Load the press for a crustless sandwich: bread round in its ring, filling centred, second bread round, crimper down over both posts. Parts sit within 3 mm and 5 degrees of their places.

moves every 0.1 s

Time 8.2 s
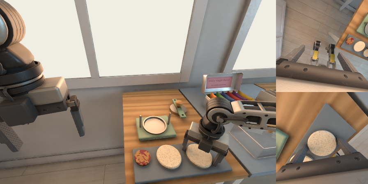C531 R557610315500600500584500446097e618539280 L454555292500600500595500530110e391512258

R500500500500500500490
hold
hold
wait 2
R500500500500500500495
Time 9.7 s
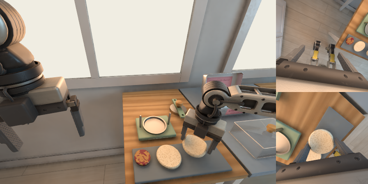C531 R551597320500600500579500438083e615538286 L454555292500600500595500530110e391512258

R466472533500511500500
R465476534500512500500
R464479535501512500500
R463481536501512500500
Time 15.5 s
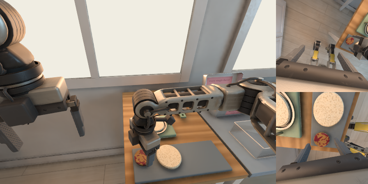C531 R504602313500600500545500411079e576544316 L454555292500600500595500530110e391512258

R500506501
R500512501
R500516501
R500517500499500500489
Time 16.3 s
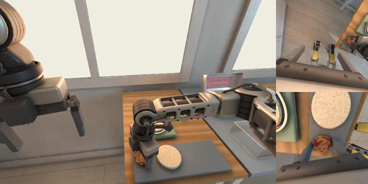C531 R504610313500600500545500411067e576548315 L454555292500600500595500530110e391512258

hold
R500501500500500500490
hold
hold
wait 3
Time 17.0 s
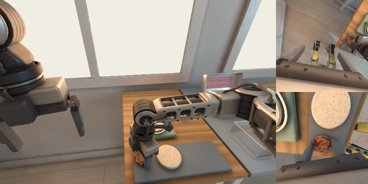C531 R504610313500600500545500411058e576548315 L454555292500600500595500530110e391512258

R500501500500500500494
hold
hold
hold
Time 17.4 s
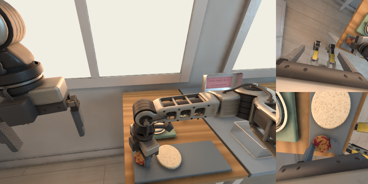C531 R504610313500600500545500411052e576548315 L454555292500600500595500530110e391512258

R500500500500500500493
R500497500
R500495500500500500490
R500497500500500500490
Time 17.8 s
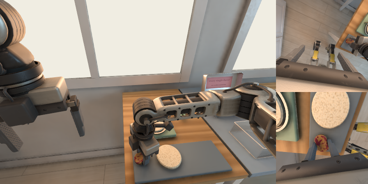C531 R504608313500600500545500411037e576547315 L454555292500600500595500530110e391512258

hold
hold
R500496500
R500487500
R503477507
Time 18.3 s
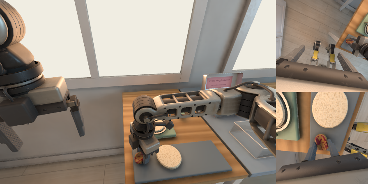C531 R504606313500600500545500411036e576546316 L454555292500600500595500530110e391512258

R507468518
R512465530500500500503
R515469539
R517474544
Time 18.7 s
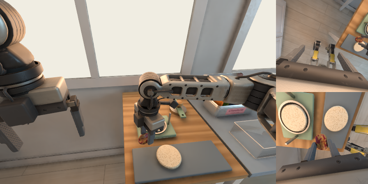C531 R509592325500600500545500411039e581539315 L454555292500600500595500530110e391512258

R519477546500500500497
R518481545
R517486543
R514492535
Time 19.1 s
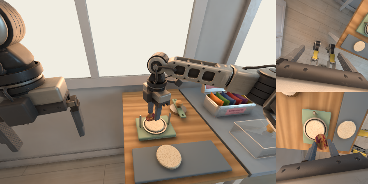C531 R516585342500600499545500411036e582536314 L454555292500600500595500530110e391512258

R509497524
R504500513
hold
R501501500
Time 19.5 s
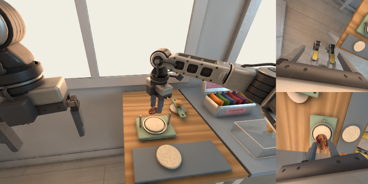C531 R520583351500600499545500411036e581536314 L454555292500600500595500530110e391512258

hold
hold
hold
hold
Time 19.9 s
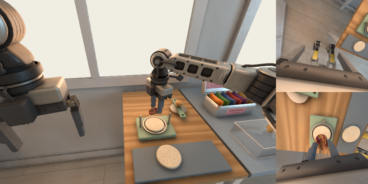C531 R520583351500600500545500411036e581536314 L454555292500600500595500530110e391512258

hold
hold
hold
hold
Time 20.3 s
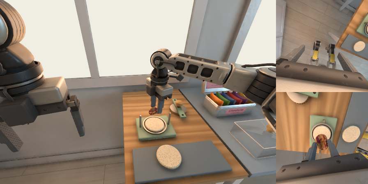C531 R520583351500600500545500411036e581536314 L454555292500600500595500530110e391512258

hold
hold
hold
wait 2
R501505501
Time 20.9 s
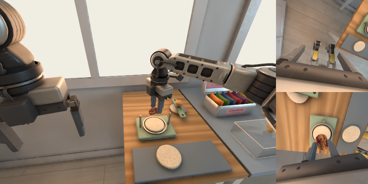C531 R520584351500600500545500411036e581536314 L454555292500600500595500530110e391512258

R503512502
R503523501
R501531500
R500531500e501509499
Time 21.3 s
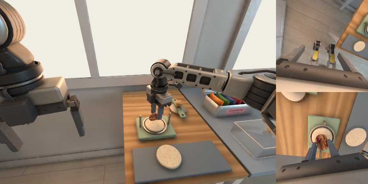C531 R521594352500600500545500411036e582539314 L454555292500600500595500530110e391512258

R500527500500500499508
R500521500
R500517500500500500513
R500511501
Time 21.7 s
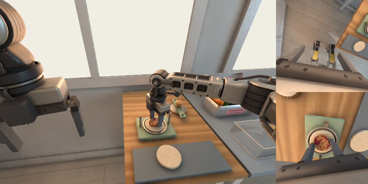C531 R521602352501600500545499411051e582543314 L454555292500600500595500530110e391512258

R500507500500500500523
R500503500
hold
hold
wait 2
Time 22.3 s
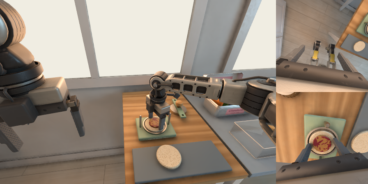C531 R521604352501600500545499411074e581543314 L454555292500600500595500530110e391512258

R500500500500500500490
hold
R500501500
hold
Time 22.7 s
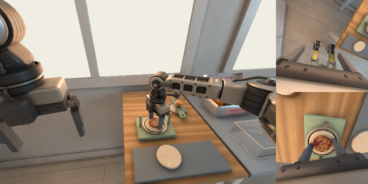C531 R521604352501600500545499411064e581543314 L454555292500600500595500530110e391512258

R500500499500500500489
hold
R500500500
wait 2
R499500499
